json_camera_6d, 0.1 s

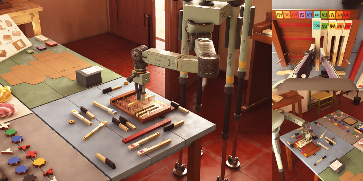R 27 37 2009, 3 89 45, 62 34 -71, 12. Base. Camera 999, -3 -89 -45
{"arm": {"position": [0.027, 0.037, 2.009], "rotation": [0.785, -0.300, 0.542, 0.619, 0.337, -0.709], "gripper": 0.012}, "base": [0.000, 0.000, 0.000]}

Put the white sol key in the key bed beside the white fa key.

{"arm": {"position": [0.027, 0.039, 2.010], "rotation": [0.785, -0.300, 0.542, 0.619, 0.337, -0.710], "gripper": 0.000}, "base": [0.000, 0.000, 0.000]}
